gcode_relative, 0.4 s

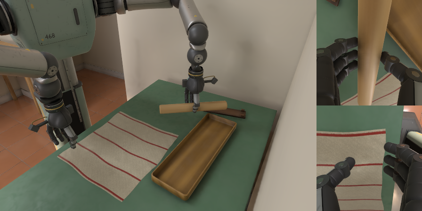R 303 -165 69, 1 0 -100, -99 -16 -1, 49, tips 0 -34 145, 23 33 146, 0 33 146, -23 33 146. L 531 321 85, 0 1 -100, 74 -67 -1, 34, tips 0 26 144, 23 -25 146, 0 -25 146, -23 -25 146. Camera 966 -351 601, -59 60 -54, 73 69 -3

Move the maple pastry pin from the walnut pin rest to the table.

T1 G91 G1 X0.0 Y0.0 Z0.0 A0.0 B0.0 C0.0 S49.6
T2 G91 G1 X-36.0 Y-79.6 Z-4.4 A-0.1 B-0.4 C11.9 S19.0
